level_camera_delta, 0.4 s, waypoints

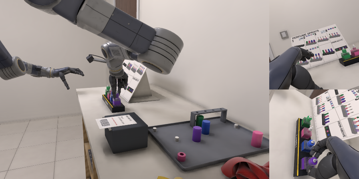R -88 228 843, 0 100 -1, 13 1 99, 28, tips 15 25 124, 24 68 125, 6 68 125, -10 40 66, -21 38 59. L -363 220 1110, 73 66 -15, -67 66 -33, 96, tips 15 12 123, 21 -106 124, 4 -106 125, -13 -107 122, -28 -104 102. Base. Camera 1149, 0 24 97, 100 -1 0

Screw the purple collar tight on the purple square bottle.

R503499501501430500501t500500500i500500500m500500500r500500500l500501501 L500500500500500500500t500500500 B500500500
